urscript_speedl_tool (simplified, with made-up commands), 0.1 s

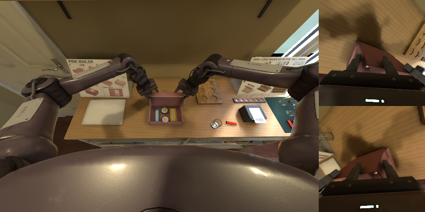R 135 572 407, -31 94 12, 88 34 -32, 61. L -42 571 408, 31 94 12, 88 -33 33, 61. Base. Head 0 60. Camera 762, 0 87 49, 100 0 0

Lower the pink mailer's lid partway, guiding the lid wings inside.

right: speedl(in_tool([-0.069, 0.024, 0.018, 0.07, 0.17, -0.05]), a=5)
right: rq_move(115)
left: speedl(in_tool([-0.064, -0.029, 0.022, -0.07, 0.18, 0.06]), a=5)
left: rq_move(116)
set_base([0.000, 0.000, 0.00])
set_head([0.00, 0.00])
